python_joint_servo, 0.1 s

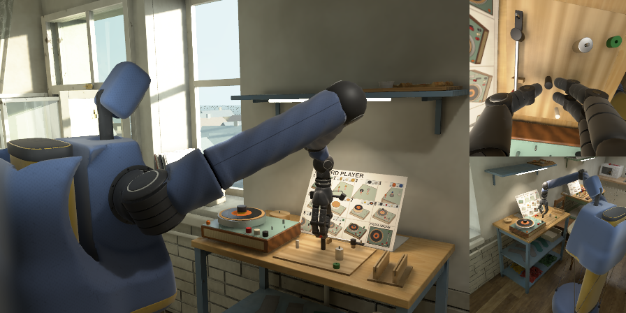R joints 118 24 -125 95 -65 23 -42, 826 -138 81, 0 0 -100, -94 -34 0, 20, tips 0 -22 177, 15 21 179, -15 21 178. Torso joints 604. Base. Camera -401 -1168 623, 61 78 -15, 78 -62 -3
arm.servo_j([2.057, 0.426, -2.184, 1.656, -1.140, 0.403, -0.740])
arm.gripper.move(0.020)
arm.move_thumb(0.000, -0.022, 0.177)
arm.move_index(0.015, 0.021, 0.179)
arm.move_middle(-0.015, 0.021, 0.178)
torso.move(0.604)
base.move(0.000, 0.000, 0.000)

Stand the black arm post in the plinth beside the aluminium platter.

arm.servo_j([2.032, 0.426, -2.190, 1.657, -1.121, 0.378, -0.733])
arm.move_index(0.015, 0.022, 0.179)
arm.move_middle(-0.015, 0.020, 0.178)
